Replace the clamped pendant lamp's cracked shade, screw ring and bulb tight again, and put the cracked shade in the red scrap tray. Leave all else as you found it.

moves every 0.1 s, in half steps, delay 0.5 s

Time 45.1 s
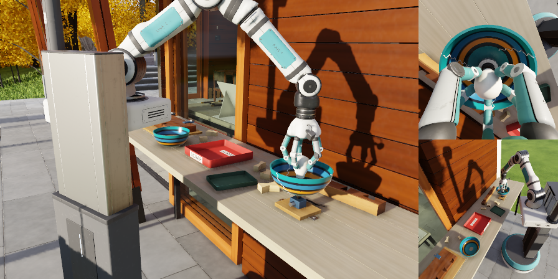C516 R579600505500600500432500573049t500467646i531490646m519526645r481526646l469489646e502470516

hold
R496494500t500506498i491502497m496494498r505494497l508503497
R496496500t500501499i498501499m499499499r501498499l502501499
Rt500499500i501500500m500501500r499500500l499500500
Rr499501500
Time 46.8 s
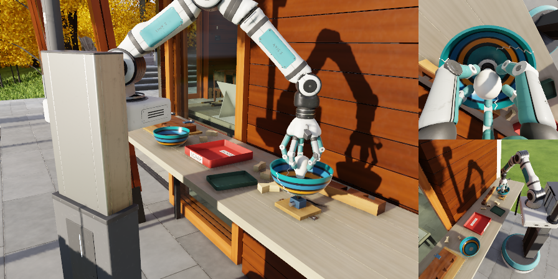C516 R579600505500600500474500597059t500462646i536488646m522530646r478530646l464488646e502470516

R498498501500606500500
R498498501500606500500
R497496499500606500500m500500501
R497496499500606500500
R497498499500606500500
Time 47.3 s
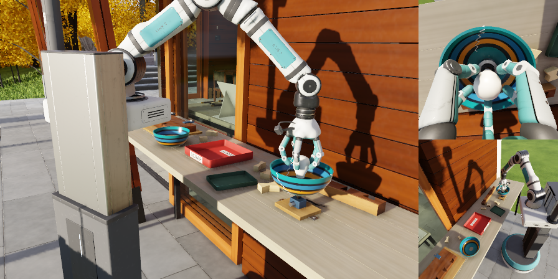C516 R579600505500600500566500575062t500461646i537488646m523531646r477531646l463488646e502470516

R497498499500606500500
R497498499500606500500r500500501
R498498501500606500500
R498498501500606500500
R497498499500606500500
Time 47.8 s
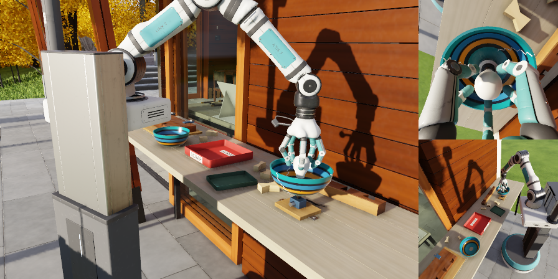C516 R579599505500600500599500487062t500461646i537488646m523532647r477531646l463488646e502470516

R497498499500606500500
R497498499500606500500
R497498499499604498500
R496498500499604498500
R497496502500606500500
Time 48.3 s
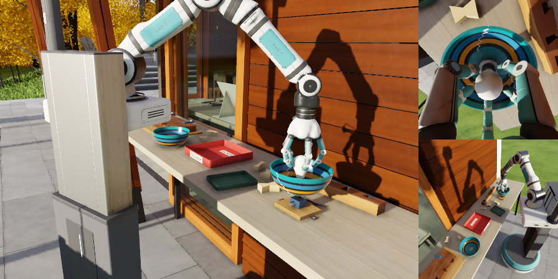C516 R579600505500600500544500410062t500461646i537488646m523532647r477532647l463488646e502470516

R498496501500606500500
R497498499500606500500
R497498499500606500500
R497498499500606500500
R498498501500580500500
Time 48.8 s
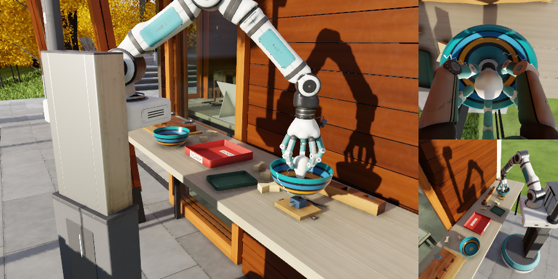C516 R579599506500600500451500413062t500461646i537488646m523532647r477532647l463488646e502470516

R498498501500536500500
R497498499500508500500
R497498499
Rm500499500r501499500
Rt500503500i497501500m498496500r503496500l503501500
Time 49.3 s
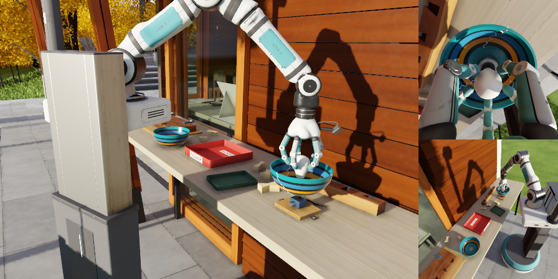C516 R579600505500600500401500486062t500461646i537488646m523532647r477532647l463488646e502470516

Rt500507500i493502500m496494500r505494500l506502500
Rt500509500i491503500m494492499r506492499l509503500
Rt500510500i490503500m496496499r504495499l510503500
R496498500500498500500t500501500i498501499m499498499r502498499l501500500
R496498500500494500500t500504497i493502496m495493497r506493496l506502497
R496498500500468500500t500509495i487504493m492487494r509487493l511504494
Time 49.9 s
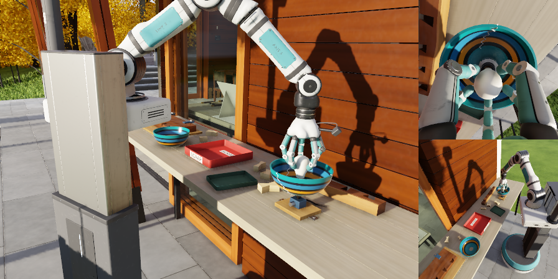C516 R579600505500600500401500489055t500464646i534489647m521529647r479528647l465489646e502470516

R497496499500428500500t500512495i484505493m490487493r510487493l514505494
R498494501500402500500t500511496
R498494501500394500500m491488494l513504495
R497492502500394500500
R497492502500394500500r509487494
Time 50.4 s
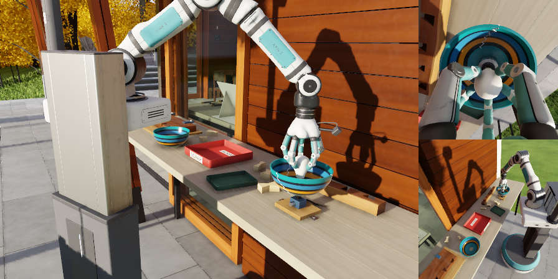C516 R579600505500600500402500480049t500466646i532489646m519526646r481526646l469490646e502470516

R497492502502394499500
R497492502502394499500
R497492502500394500500
R497492502500394500500
R497492502500394500500
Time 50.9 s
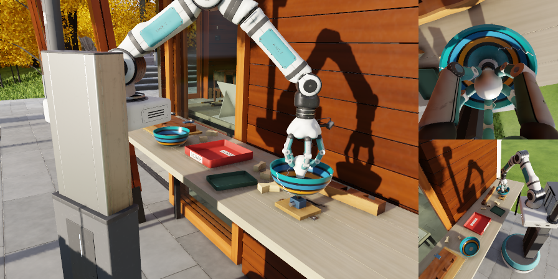C516 R579599505500600500459500409049t500467646i532490646m519526646r482526646l469490646e502470516

R497492502500394500500
R497492502500394500500
R497492502500394500500
R496492500501394502500
R494492501501394502500
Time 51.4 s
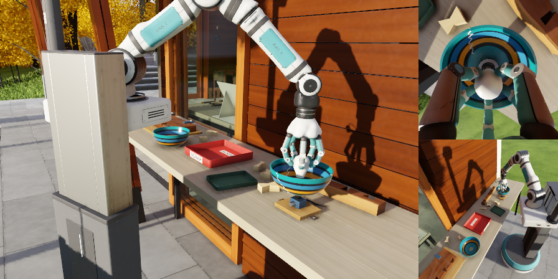C516 R579599505500600500553500415049t500467646i532490646m519526646r482526646l469490646e502470516

R494492501500394500500
R494492501500394500500m492486494l513503494
R494492501501394502500
R496492500501394502500
R496492500500394500500
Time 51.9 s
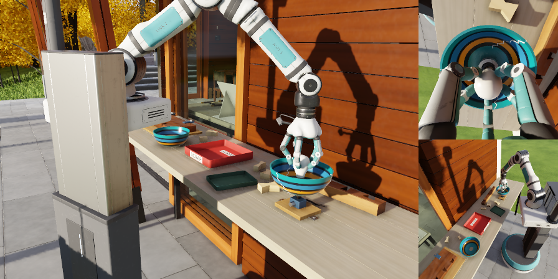C516 R579599505500600500600500497049t500467646i531490646m519527646r481526647l469490646e502470516

R496492500500394500500
R496492500500394500500
R496492500500394500500
R496492500500394500500
R496492500500394500500
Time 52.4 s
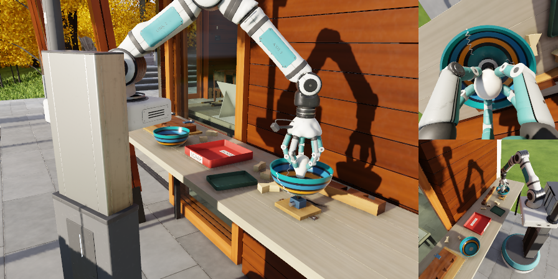C516 R579599505500600500558500581049t500467646i531490646m518526646r481526647l469490646e502470516

R496492500500394500500
R496492500500394500500
R497492499500394500500i486505494m493487494l513505494
R497492499500406500500
R497492499500446500500
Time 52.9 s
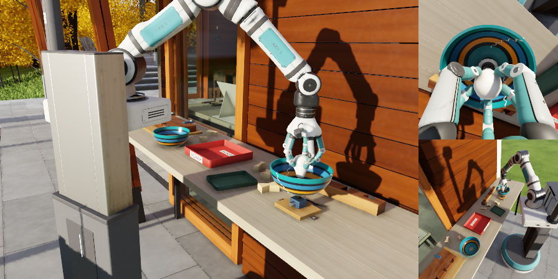C516 R579599506500600500465500593048t500466646i531489646m518526646r481525647l469489646e502470516

R497492499499482498500
hold
hold
R497496499t500507497i490503496m495492496r506492496l509503496
Rt500502499i498501499m499498499r501498499l502501499
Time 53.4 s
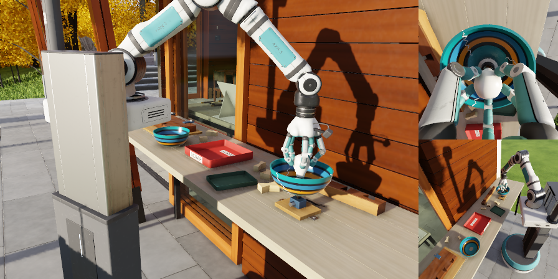C516 R579599506500600500407500538048t500466646i531489646m519525646r481525647l469490646e502470516

R497498499t500499500i501500500m500501500r499500500l499500500
R497498499500502500500
R497498499500504500500t500499500m501500500r499500500l499500500
R497498499500512500500t500499500i501500500m501500500r500501500
R497498499500546500500t500496500i503499500m502503500r498503500l497499500
R497498499500580500500i504499500r497503500
R496498500500598500500t500498500i503499500m502503500r498503500
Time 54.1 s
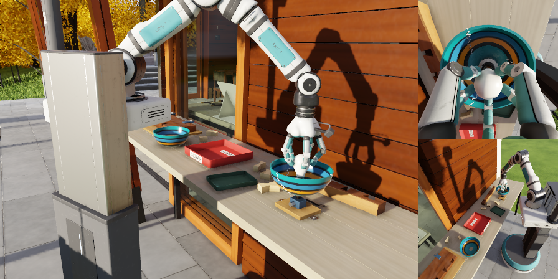C516 R579599505500600500407500537052t500465647i533489647m520527647r480527647l467489646e502470516

R497498502500600500500m502503500r498503500
R498498501500600500500m501502500l499499500
R498498501500602500500
R497498499500602500500
R497498499500600500500
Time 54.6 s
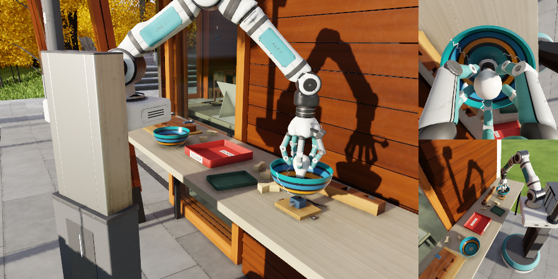C516 R579599505500600500437500578059t500461647i536488647m522530647r478530647l464489646e502470516

R497498499500600500500
R497498499500594500500
R497496499500560500500
R497496499500522500500
hold
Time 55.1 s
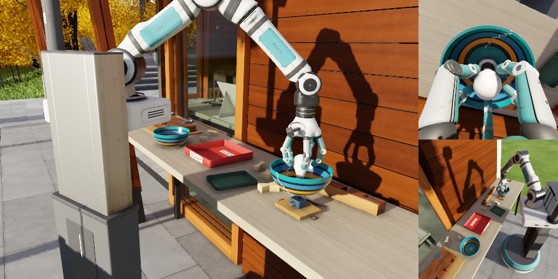C516 R579599505500600500525500597062t500461647i537488647m523531647r477532647l464488646e502470516

hold
Rt500504500i497502500m498497500r503497500l502501501
R497498502t500507500i493503500m496494500r505494500l506502501
Rt500510500i491503500m494492500r506492500l509503500
Rt500505500i495502500m497496500r503495500l506502500
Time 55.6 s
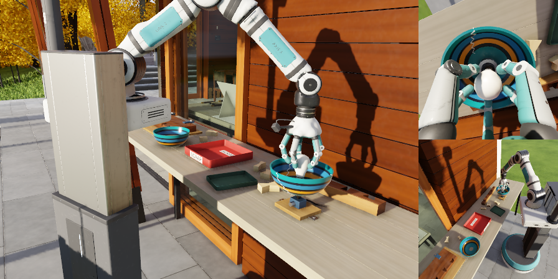C516 R579599505500600500565500576062t500461647i537488647m523531647r477532647l464488646e502470516

R497498499500496500500t500500499m499500500r500500499l501501499
R497500499500488500500t500505498i494502498m495494497r505493497l508503497
R497498499500454500500t500510496i488503495m492489494r509488494l514505494
R498496501500420500500t500513495i484505492m490485492r512484492l518506492
R498496501500402500500i485505493m490486493
R498494501502400499500r510485493l517506493
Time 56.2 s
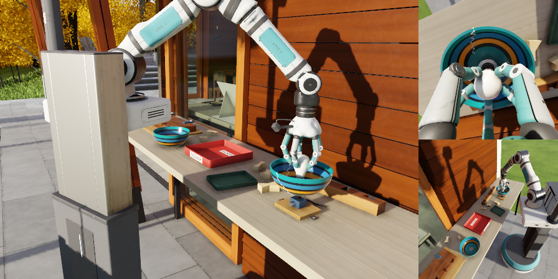C516 R579598505500600500564500577052t500467647i531490647m520527648r480528648l467489648e502470516

R497492502502400499500
R497492502499398498500
R497492502499398498500
R497492502500398500500
R497492502500400500500
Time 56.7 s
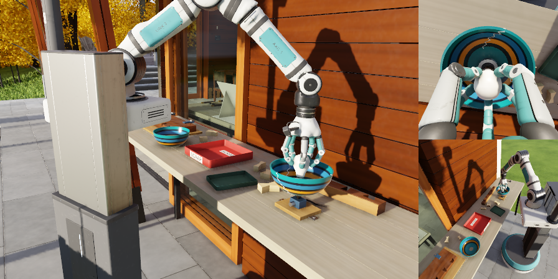C516 R579599505499600500501500600049t500468646i530490646m519526646r481527647l469489647e502470516

R497492502500406500500
R496496500500440500500
R497500499501478502500
hold
hold
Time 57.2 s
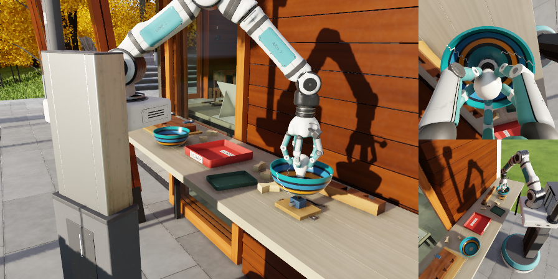C516 R579598505500600499420500560049t500468646i530490646m519525646r481527647l468489647e501469516

R496482500
R497466499502502499500
R498448492502512499500
R500438479500530500500
R503438457500560500500
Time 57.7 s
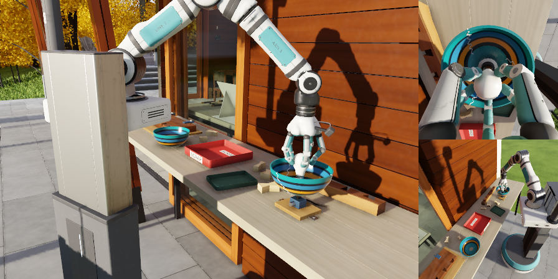C516 R579598505500600500407500537049t500468646i530490646m519525646r481527647l468489647e501469516

R508448438500584500500
R508464426500596500500
R510478421500598500500
R508492417500600500500
R508502417500600500500
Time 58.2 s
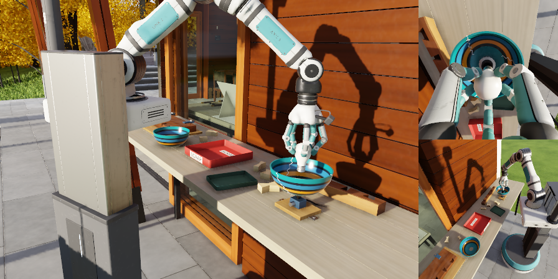C516 R579585501500600500418500558049t500468646i530490646m519525646r481527647l468489647e496464515

R507512420500598500500
R509522423498598501500
R507536429498598501500
R508548433500598500500
R505562441499598498500
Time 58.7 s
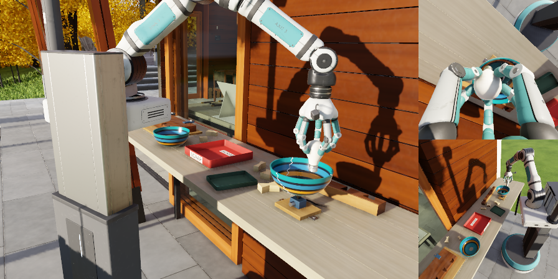C516 R582581480500600500496500600049t500468646i530490646m519525646r481527647l468489647e497467506

R504572451499598498500
R502586467499590498500m489488493l517505493
R501594481500574500500
R499592494500544500500
R499580498
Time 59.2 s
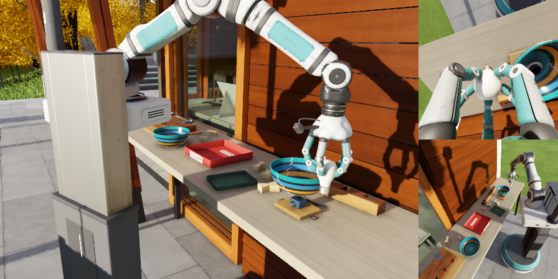C516 R585592461500600500576500565049t500468646i530490646m519525646r481527647l468489647e503479496

R498560501
R497538502
R498516501
R498504501
hold
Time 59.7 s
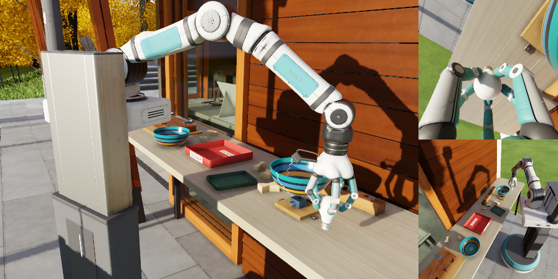C516 R585616456500600501599500517049t500468646i530491646m519526646r480527647l468489647e509495490

hold
hold
Ri485504493m490487494l517506493
hold
R499496503
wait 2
